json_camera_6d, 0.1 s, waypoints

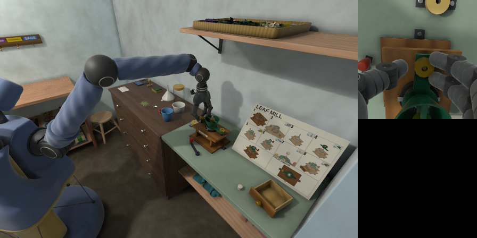R 136 -13 1035, 6 81 59, 79 -40 47, 28, tips 0 -24 177, 15 25 178, -15 27 179. Base. Camera 699, -2 -83 -56
{"arm": {"position": [0.136, -0.013, 1.035], "rotation": [-0.612, -0.437, 0.660, 0.789, -0.398, 0.468], "gripper": 0.028, "thumb": [0.000, -0.024, 0.177], "index": [0.015, 0.025, 0.178], "middle": [-0.015, 0.027, 0.179]}, "base": [0.000, 0.000, 0.000]}

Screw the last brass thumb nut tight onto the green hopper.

{"arm": {"position": [0.151, -0.010, 1.031], "rotation": [-0.606, -0.431, 0.668, 0.793, -0.398, 0.462], "gripper": 0.025, "thumb": [0.000, -0.024, 0.176], "index": [0.015, 0.022, 0.178], "middle": [-0.015, 0.022, 0.178]}, "base": [0.000, 0.000, -0.001]}
